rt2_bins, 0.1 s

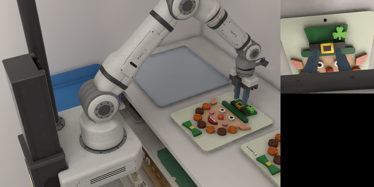R 631 -39 916, 1 0 -100, 3 -100 0, 35. Base. Camera -240 -937 1808, 35 73 -58, 89 -45 -3

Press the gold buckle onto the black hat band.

0 124 128 144 128 129 126 82 128 128 128
